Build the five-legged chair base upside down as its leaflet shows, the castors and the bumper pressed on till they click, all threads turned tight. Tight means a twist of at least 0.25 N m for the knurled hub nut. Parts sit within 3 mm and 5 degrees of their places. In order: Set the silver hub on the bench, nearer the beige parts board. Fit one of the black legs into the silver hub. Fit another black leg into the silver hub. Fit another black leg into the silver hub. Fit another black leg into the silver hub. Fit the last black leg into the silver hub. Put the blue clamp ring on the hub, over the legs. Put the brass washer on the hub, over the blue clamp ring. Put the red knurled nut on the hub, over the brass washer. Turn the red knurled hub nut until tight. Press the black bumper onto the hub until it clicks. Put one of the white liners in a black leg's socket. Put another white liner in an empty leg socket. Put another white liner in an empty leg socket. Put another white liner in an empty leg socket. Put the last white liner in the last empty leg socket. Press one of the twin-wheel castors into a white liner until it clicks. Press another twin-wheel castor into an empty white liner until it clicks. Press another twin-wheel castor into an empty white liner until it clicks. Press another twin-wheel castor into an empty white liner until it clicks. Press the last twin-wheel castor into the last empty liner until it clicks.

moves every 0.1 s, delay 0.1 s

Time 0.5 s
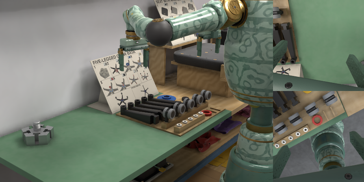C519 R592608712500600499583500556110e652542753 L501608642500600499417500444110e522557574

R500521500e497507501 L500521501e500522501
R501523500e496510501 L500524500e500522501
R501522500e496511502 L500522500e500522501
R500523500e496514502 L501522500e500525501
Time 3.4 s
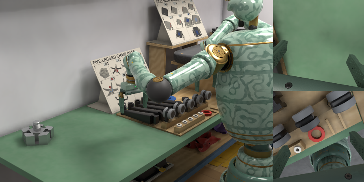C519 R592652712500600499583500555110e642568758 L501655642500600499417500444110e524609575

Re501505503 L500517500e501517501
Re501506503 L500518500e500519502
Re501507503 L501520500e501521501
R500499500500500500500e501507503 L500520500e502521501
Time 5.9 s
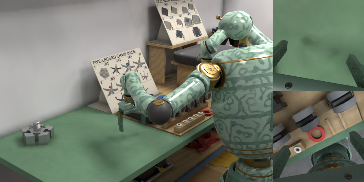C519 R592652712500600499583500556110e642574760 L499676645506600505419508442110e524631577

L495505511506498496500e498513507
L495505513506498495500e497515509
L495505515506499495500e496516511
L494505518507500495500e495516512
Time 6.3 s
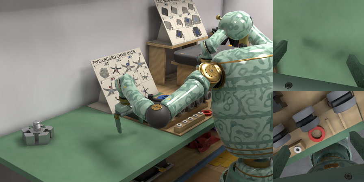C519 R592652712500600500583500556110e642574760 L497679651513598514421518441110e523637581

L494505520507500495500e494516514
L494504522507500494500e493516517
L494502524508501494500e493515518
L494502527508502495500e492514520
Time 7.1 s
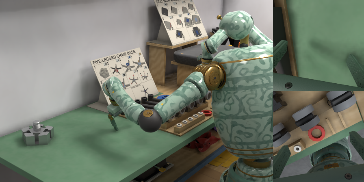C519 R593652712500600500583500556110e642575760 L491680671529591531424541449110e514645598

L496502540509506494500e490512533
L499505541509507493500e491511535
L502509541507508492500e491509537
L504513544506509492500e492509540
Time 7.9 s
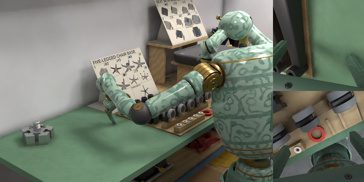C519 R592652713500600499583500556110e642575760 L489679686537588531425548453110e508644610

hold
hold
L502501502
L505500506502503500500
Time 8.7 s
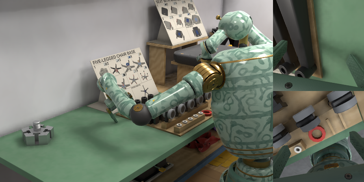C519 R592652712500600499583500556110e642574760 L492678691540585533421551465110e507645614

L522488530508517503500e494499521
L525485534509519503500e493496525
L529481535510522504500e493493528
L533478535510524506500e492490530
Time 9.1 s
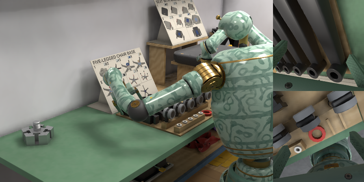C519 R592652712500600500583500556110e642574760 L502672705546583531413550493110e504644625

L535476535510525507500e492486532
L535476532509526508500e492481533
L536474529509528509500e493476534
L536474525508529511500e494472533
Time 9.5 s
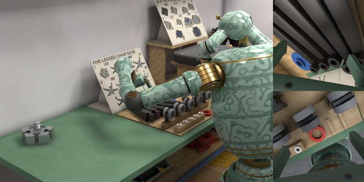C519 R592652712500600499583500556110e642574760 L517663719547585524414538534110e501636639

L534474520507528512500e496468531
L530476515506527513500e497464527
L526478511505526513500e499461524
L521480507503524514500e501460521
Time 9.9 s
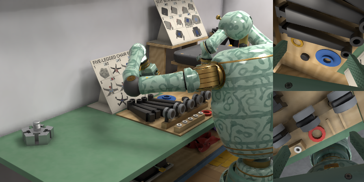C519 R592652712500600499583500556110e642575760 L531652727539591514431519570110e500621652

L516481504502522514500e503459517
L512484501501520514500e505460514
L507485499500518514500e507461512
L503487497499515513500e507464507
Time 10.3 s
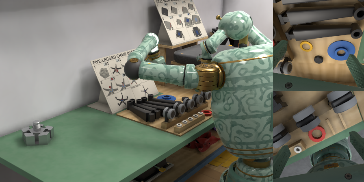C519 R592652712500600499583500556110e642574760 L537645729523597506455505589110e502604658

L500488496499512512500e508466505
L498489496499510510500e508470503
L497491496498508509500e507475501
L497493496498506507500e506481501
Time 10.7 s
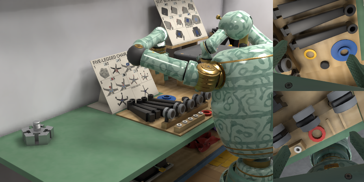C519 R592652712500600499583500556110e642574760 L537640727507600502471500596110e505591659

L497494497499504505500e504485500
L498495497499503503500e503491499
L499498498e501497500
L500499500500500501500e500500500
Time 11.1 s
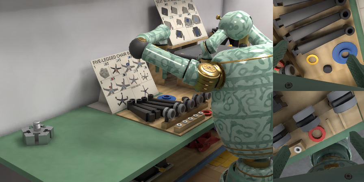C519 R592652712500600499583500556110e642574760 L535639726500600500477500597110e506587659

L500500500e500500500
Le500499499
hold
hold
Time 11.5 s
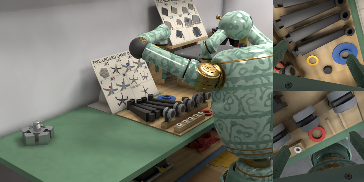C519 R592652712500600499583500556110e642574760 L535639726500600500476500597110e506586659

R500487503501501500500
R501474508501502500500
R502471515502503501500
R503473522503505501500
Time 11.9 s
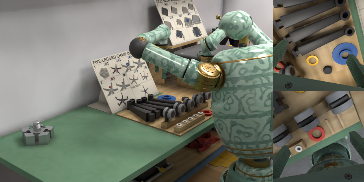C519 R592645715500600500584500554110e647570760 L535639726500600500476500597110e506586659

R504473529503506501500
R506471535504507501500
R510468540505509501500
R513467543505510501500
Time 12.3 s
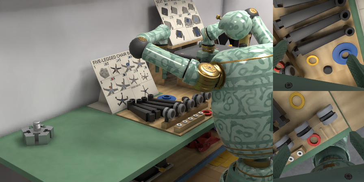C519 R594634728498600506589499546110e659564760 L535639726500600500476500597110e506586659

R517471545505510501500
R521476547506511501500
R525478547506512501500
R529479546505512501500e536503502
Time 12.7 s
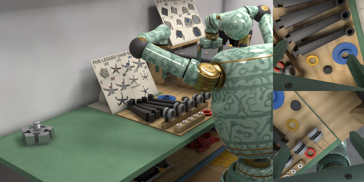C519 R602622748497599513595498531110e675562760 L535639726500600500476500597110e506586659

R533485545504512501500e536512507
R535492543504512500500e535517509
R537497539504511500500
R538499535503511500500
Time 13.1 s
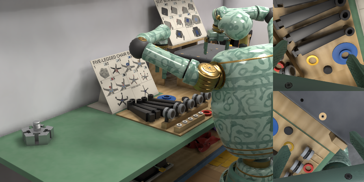C519 R616617767499598519599499514110e691568763 L535639726500600500476500597110e506587659

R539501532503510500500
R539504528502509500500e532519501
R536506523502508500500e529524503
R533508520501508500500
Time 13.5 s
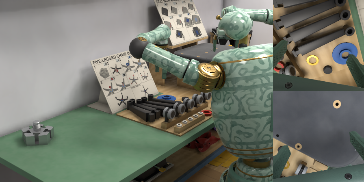C519 R632617780500598522600500501110e705576764 L535639726500600500476500597110e506587659

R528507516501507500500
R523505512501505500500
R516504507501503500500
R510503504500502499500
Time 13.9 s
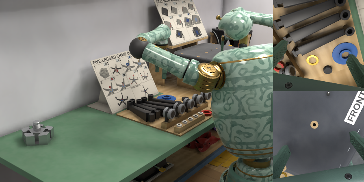C519 R643620786501597523600500492110e713582763 L535639726500600500476500597110e506587659

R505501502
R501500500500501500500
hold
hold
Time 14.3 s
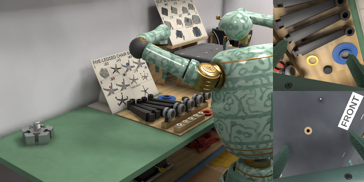C519 R644621787502597522600500490110e713582762 L535639726500600500476500597110e506587659

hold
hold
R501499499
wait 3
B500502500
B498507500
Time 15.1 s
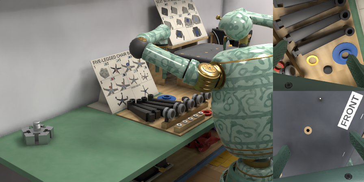C519 R645621787502597522600500490110e713582762 L535639726500600500476500597110e506587659

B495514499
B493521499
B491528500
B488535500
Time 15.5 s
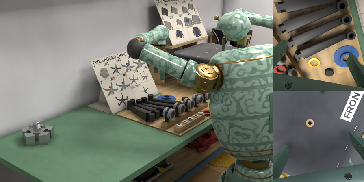C519 R640621781502597522599500490110e708582755 L531639721500600500477500597110e501587652

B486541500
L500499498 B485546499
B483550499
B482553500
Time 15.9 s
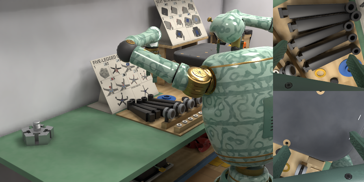C519 R629621766502597522599500490110e696582739 L519639706500600500477500597110e488587637

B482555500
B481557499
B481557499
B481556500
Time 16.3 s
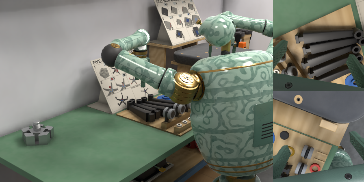C519 R613621746502597522599500490110e680582719 L504639686500600500477500597110e473587617

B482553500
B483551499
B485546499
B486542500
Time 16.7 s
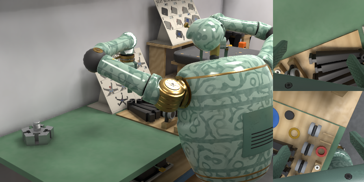C519 R599621728502597522599500490110e666582701 L490639668500600500477500597110e459587599

R501499500 B488536500
B490530500
B493522500
B495515500
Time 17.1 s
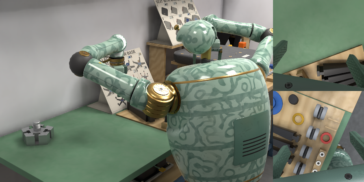C519 R590620715502597523599500490110e658582690 L480639655500600500477500597110e450587588

B497508500
hold
hold
hold
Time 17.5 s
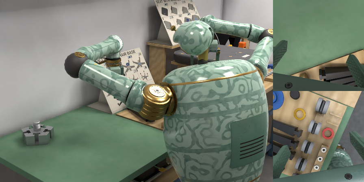C519 R588620713502597522599500490110e657582688 L478639653500600500477500597110e449587586

hold
L489499496500495500460
L476499492500489500460
L461500487500482500460
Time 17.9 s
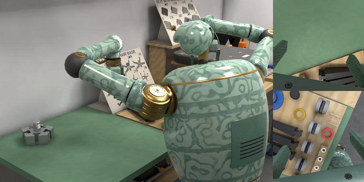C519 R588621713502597522599500490110e657582688 L475639652500600500472500596092e448587584

L451500484500477500473
L446500483500475500500
L444500483500475500500
L445500483500475500500
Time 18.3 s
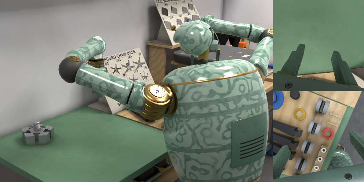C519 R588621713502597522599500490110e657582688 L454639646500600500442500582050e444589573

L444499482500474500500
L444499482500474500500
L444500483500474501500
L444502483500474501500
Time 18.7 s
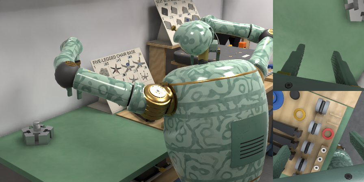C519 R588620713502597522599500490110e657582688 L430639639501600500416501554050e443591567

L444503483500474501500
L445506483500475501500e499502508
L448510484500476501500
L454516486500478501500
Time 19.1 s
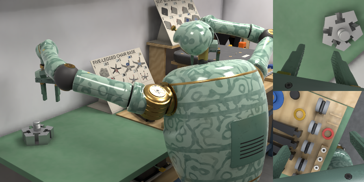C519 R588621713502597522599500490110e657582688 L407641632501600500402501519050e443593570

L463522489500483501500
L478522494500490501500
L491518498500496501500
L497510500
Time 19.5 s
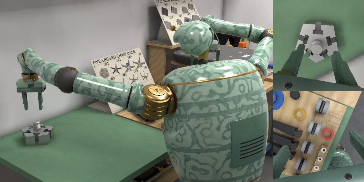C519 R588621713502597522599500490110e657582688 L393650628501600500400501498050e442598574

hold
L501500501
hold
L501500501
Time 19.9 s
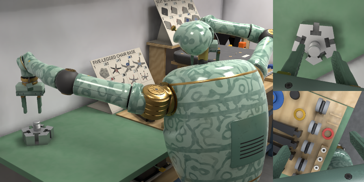C519 R588621713502597522599500490110e657582688 L393652628500600500400500497050e442599574

L501501510
L502505519
L502511520500500501500
L501517514
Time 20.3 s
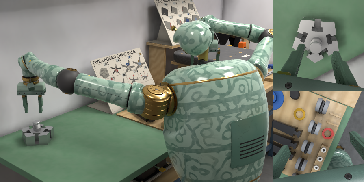C519 R588621713502597522599500489110e657582688 L394654633500600500400500497050e444600581

L500521507
L500524502
L500524500
L500523499
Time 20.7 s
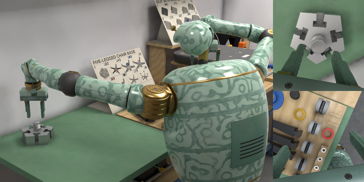C519 R588621713502597522599500490110e657582688 L394663636500600500400500498050e443605583

L500521500
L500518500e500506501
L501514500e500503501
L500508500
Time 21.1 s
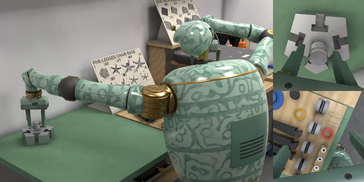C519 R588621713502597522599500490110e657582688 L394672636500600500400500497050e443608583

L500504499
hold
hold
hold
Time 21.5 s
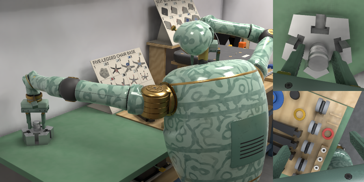C519 R588621713502597522599500490110e657582688 L394674636500600500400500498050e443609583

hold
hold
hold
L500498499
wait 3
L501500500500500500460
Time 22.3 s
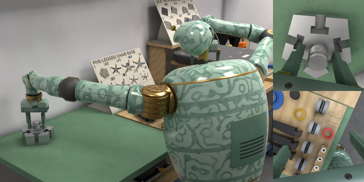C519 R588621713502597522599500490110e657582688 L394674636500600500400500498050e443609583

L501500500500500500460
L500499499500500500468
hold
L501493499
L502481499
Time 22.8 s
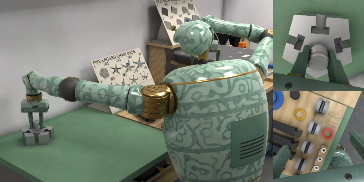C519 R588621713502597522599500489110e657582688 L394673636500600500400500497031e443609583

L513472498501502500500
L532472494501505500500
L547480489500507500500
L556489488500508499500
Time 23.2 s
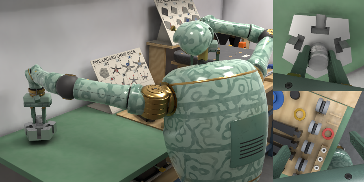C519 R588621713502597522599500490110e657582688 L402665634499600500400499502031e441602570

L560495487500509499500
L564497487500510499500e500496468
L563497487500510499500e501496477
L564498487500510499500e502495480
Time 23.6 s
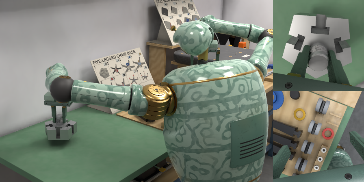C519 R588620713502597522599500489110e657582688 L427663629499600500401499515031e441600556

L562500487500510499500
L558504488500509499500
L548510490499507499500
L531514493499505499500
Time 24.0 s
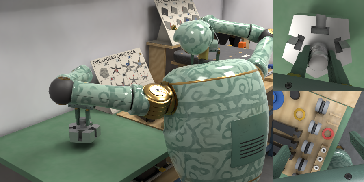C519 R588620713502597522599500490110e657582688 L452665623499600501404499528031e441600552

L516515496
L506511498
L502507499
L501504500
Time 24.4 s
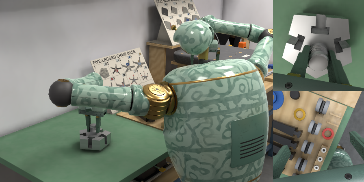C519 R588621713502597522599500490110e657582688 L458672622500600500405500531031e441602552

L501502500
L500500499
L500501499
hold
hold
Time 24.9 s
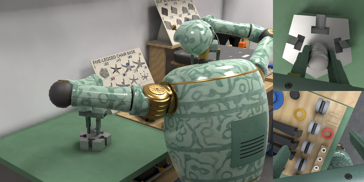C519 R588620713502597522599500490110e657582688 L458673622500600500405500531031e441603553

L500503499500500500516
hold
hold
hold
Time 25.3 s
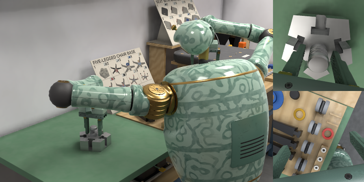C519 R588621713502597522599500490110e657582688 L458674622500600500405500531047e441603553

L501496500
L501485500
L502472501500501500500
L505459504500505500500
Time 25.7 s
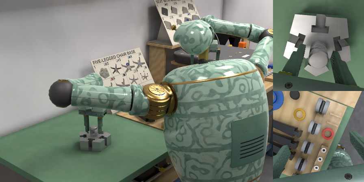C519 R588621713502597522599500489110e657582688 L458668622500600500405500532047e441601552

L512454511500512500500
L524465523500525500500
L534479534500536500500e505480544
L540492540499542501500
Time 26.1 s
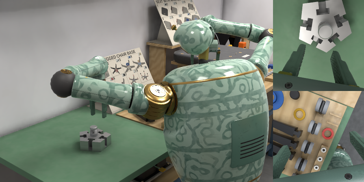C519 R588621713502597523599500489110e657582688 L467654631500600500421500561047e442593563

L542497541500544501500
L542499541501544500500
L542499541501545500500
L542500541500545500500
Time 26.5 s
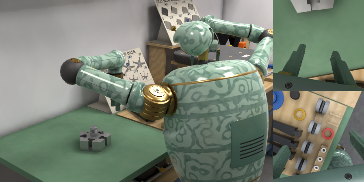C519 R588620713502597523599500489110e657582688 L485653649500600500475500597047e447592587

L542500541500544500500
L542500541501544500500
L542500542501545500500
L541500542501544500500
